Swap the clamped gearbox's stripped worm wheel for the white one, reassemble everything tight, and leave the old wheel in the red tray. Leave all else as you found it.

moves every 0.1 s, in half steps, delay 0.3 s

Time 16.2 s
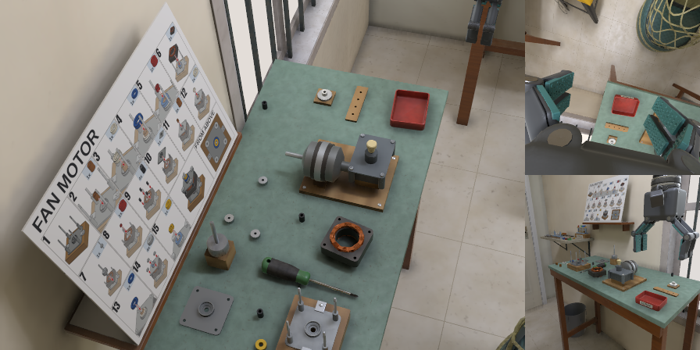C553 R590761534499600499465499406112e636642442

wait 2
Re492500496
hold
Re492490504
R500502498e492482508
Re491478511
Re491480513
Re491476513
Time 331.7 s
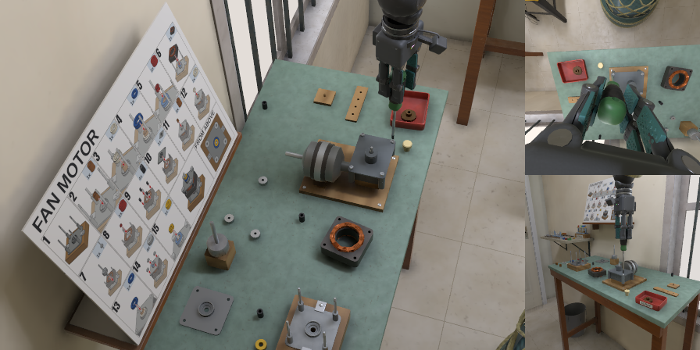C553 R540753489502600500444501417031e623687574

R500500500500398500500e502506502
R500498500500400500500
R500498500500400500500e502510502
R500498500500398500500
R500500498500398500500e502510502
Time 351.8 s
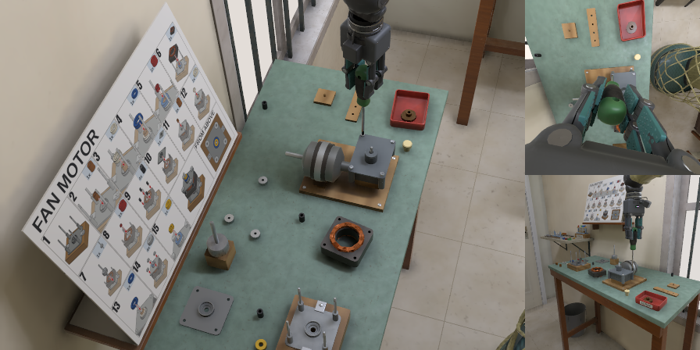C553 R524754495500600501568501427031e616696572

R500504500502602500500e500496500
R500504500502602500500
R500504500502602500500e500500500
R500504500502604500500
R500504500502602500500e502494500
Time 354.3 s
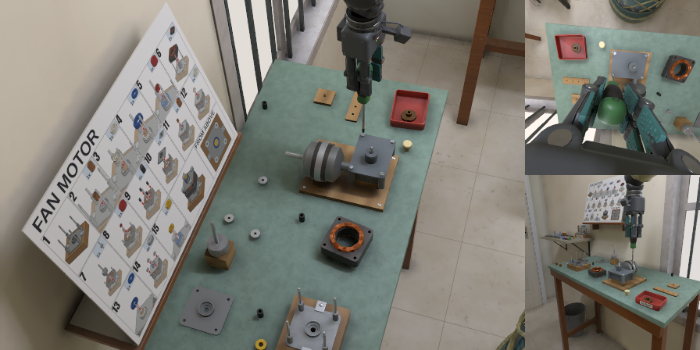C553 R524753495502600500455501411031e615693572

R502498498500398500500e502508502
R500498500500398500500
R500500500500400500500e504510504
R500498500498400500500
R500500500498398500500e506508504
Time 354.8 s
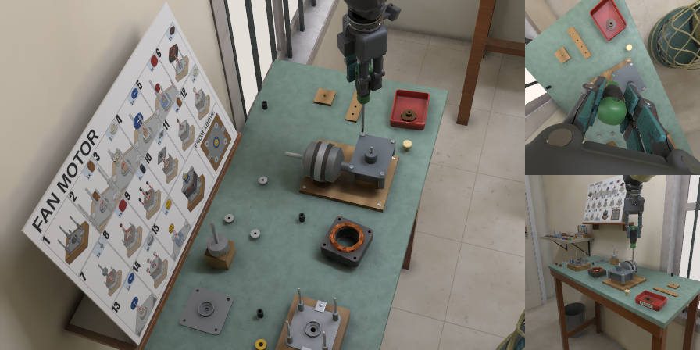C553 R524752495500600502547502412031e615695572

R500500500500400500500
R500500500500400500500e502510502
R498498498500400500500
R500500498500400500500e502510502
R500498498500400500500
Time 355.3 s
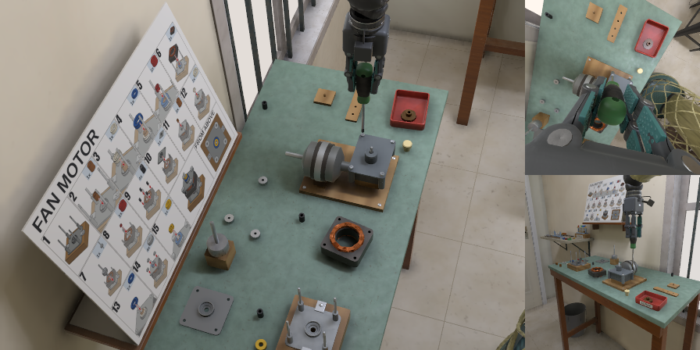C553 R524753495498600501599502487031e616696573

R500500500498398500500e506508504
R500500500498398500500
R500506498500418500500e504510504
R500510498500458500500
R500512498
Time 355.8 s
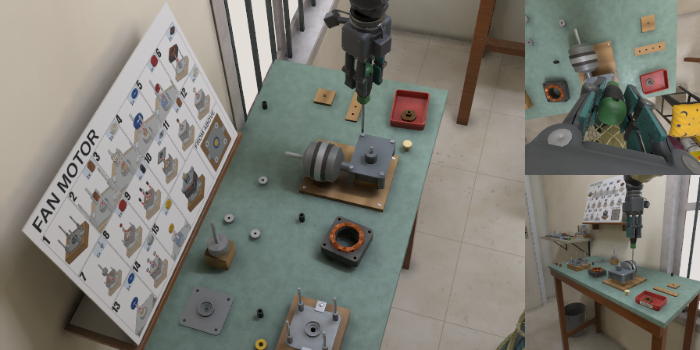C553 R524753495497600500569502573031e617698573

hold
hold
R500504500502542500500
R500504500502584500500e500496500
R500504500502602500500e496504498
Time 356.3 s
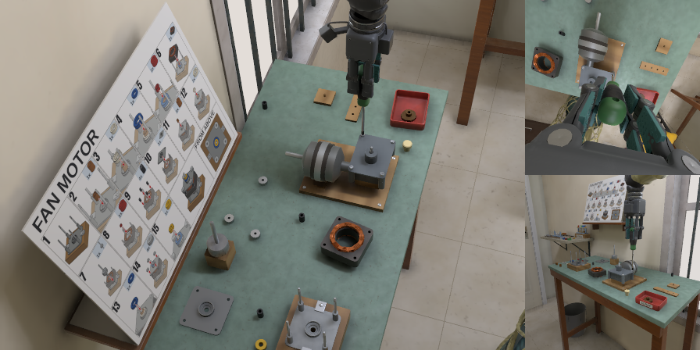C553 R524754495497600498537502593031e617700573

R500504500502604500500
R500504500500604500500e500494500
R500504500502602500500
R500504500502602500500e494498496
R500504500502602500500
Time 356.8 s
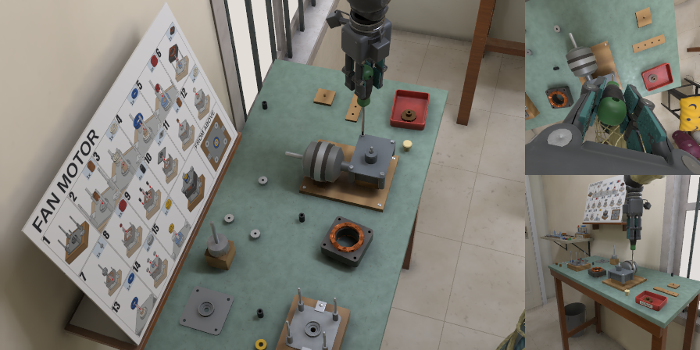C553 R524754495498600500587502549031e617699573

R500504500502602500500e496500498
R500504500502602500500
R500504500502604500500e496500498
R500504500502604500500
R500504500502602500500e500496500
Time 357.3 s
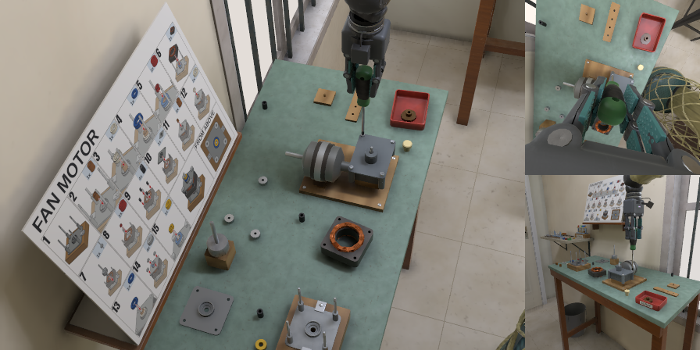C553 R524754495499600501591501458031e616697572

R500504500502602500500
R500504500502602500500e500498500
R500504498502604500500
R500504498502602500500e498496498
R500504500502602500500e500500500
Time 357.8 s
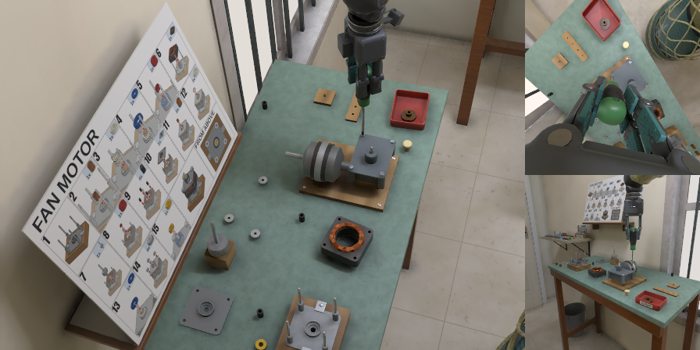C553 R524754495500600501518500402031e616696572

R500504500502604500500
R498504500502604500500e500496500
R498504500502602498500
R498504500502602498500e500498500
R500504500502602500500
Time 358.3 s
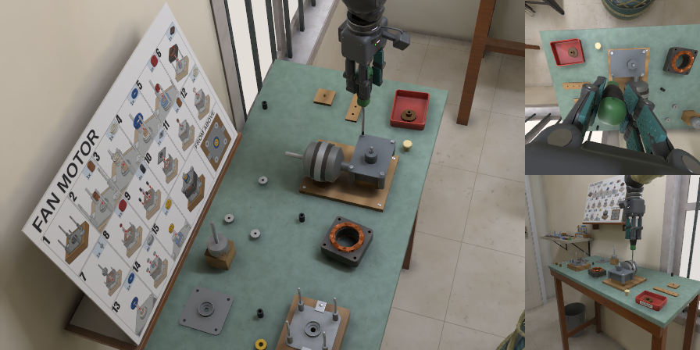C553 R524754495501600499430500429031e616694572

R502504500502602500500e504496502
R500504500502600500500
R500498500502572500500e504496502
R500490500
R500486500500478500500
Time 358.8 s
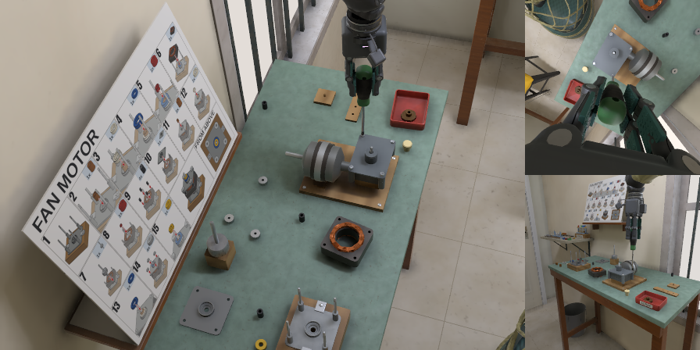C553 R524754495500600498401501516031e617693572

R500490498500430500500e496500498
R500496498500406500500e494510498
R500498498500400500500
R502500498500398500500e496504498
R502500498500398500500e496508498
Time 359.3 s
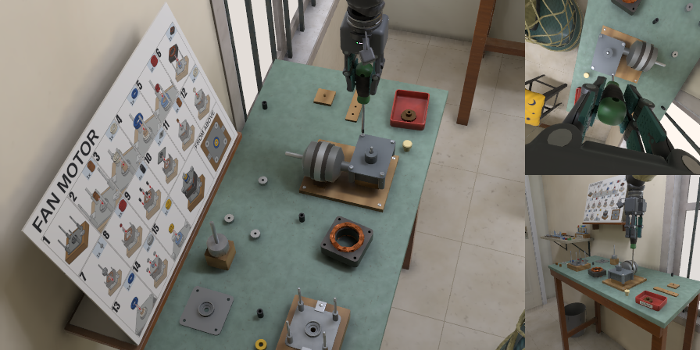C553 R524753495500600498402501522031e617692572

R502500498500398500500e498508500
R500498500500400500500e498506500
R500498500500400500500e498506500
R500500500500400500500
R500500500500400500500e500504500
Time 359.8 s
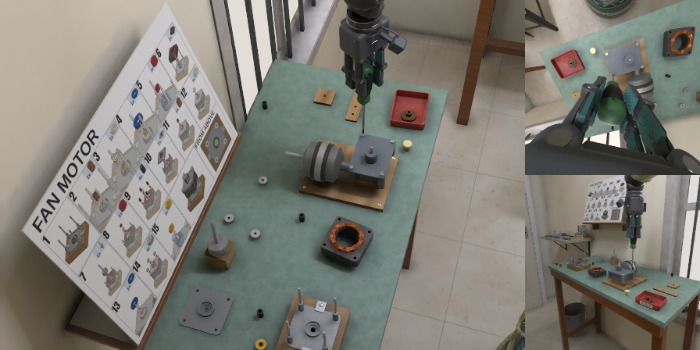C553 R524753495501600499425501434031e616694572

R500498498500398500500e498512500
R502498498500398500500
R500498500500400500500e502504502
R500500500500400500500
R500500500500398500500e502510502
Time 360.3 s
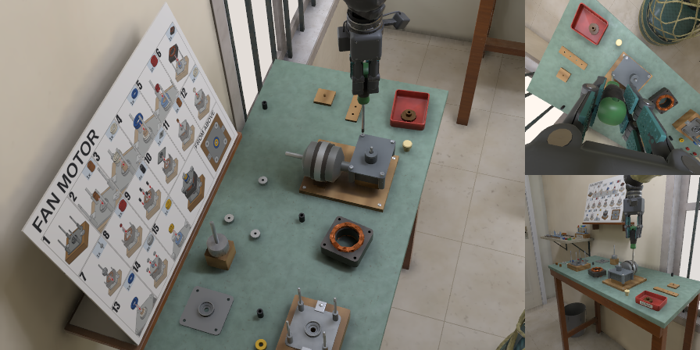C553 R524753495501600501510501401031e615696572

R500498500500400500500
R500500500500400500500e502508502
R498498500498400500500
R500500498498398500500e504506502
R500500498500398500500
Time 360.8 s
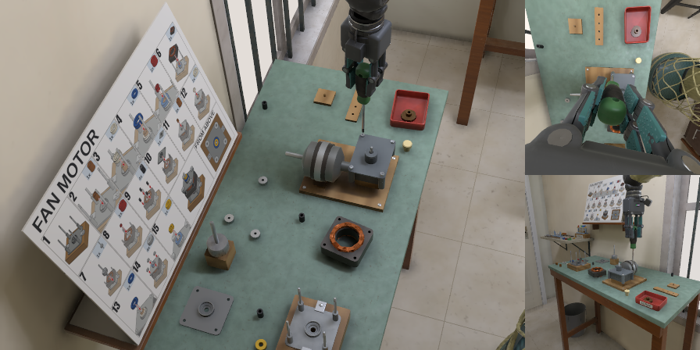C553 R524753495499600502587502451031e616697572

R500498500500400500500e502510502
R500496500500400500500
R500502498500398500500e502510502
R498502498498400500500
R498506498498418500500e500508500
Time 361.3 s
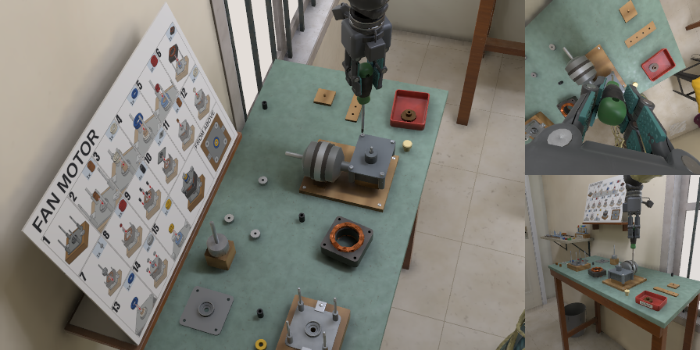C553 R524752495498600500591502542031e617698573

R500508500500458502500
R502512498
hold
hold
hold
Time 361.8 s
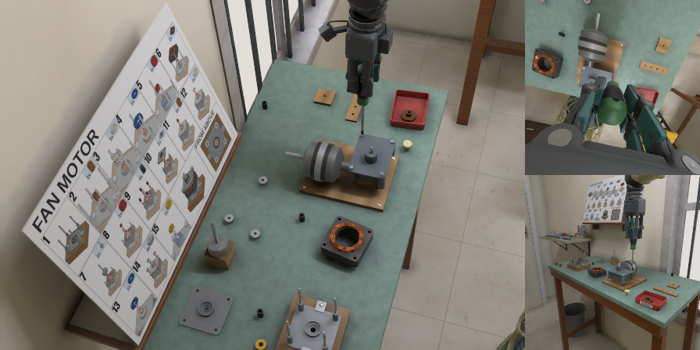C553 R524754495497600498537502593031e617700573

R500504500500542500500e500502500
R500504500500586500500
R500504500500602500500e498496498
R500504500502602500500e496502498
R500504500502602500500
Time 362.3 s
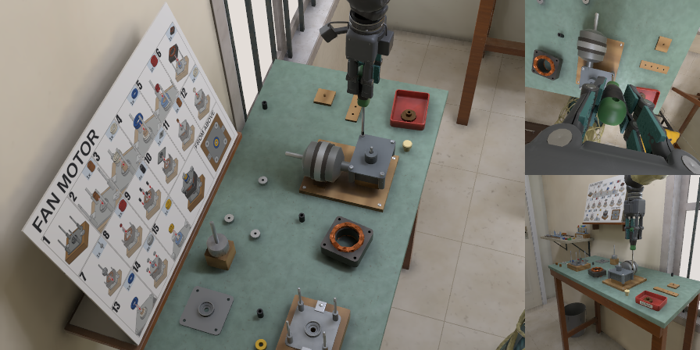C553 R524754495497600499547502588031e617700573

R500504500500604500500e500496500
R502504500502602500500
R500504500502602500500e494498496
R500504500502604500500
R500504500502602500500e494500496
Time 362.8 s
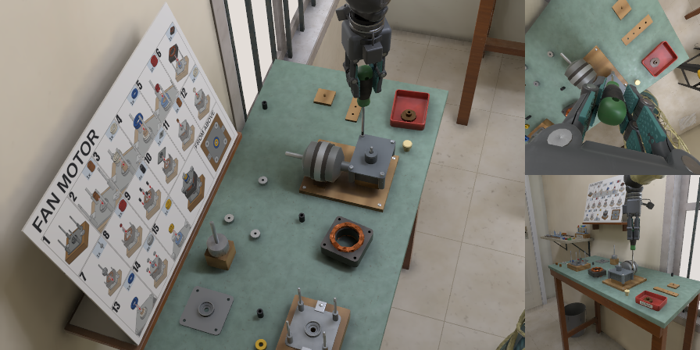C553 R524755495498600500599502512031e617699573

R500504500502604500500
R500504500502604500500e496502498
R500504500502602500500
R500504500502602500500e498496498
R500504498502602500500
